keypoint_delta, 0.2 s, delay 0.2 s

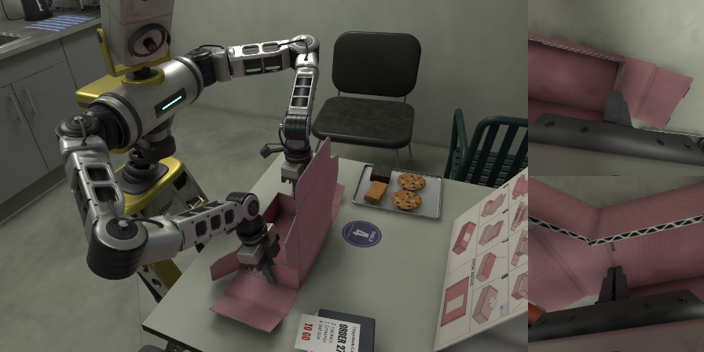R -23 753 652, 27 96 -12, 41 0 91, 2. L 54 691 885, 0 100 -1, 43 1 90, 0. Base. Camera 1521, -3 58 82, 100 6 0

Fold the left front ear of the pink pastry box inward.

R501512498499502505495502497 L507483531498501500496500491 B500500500
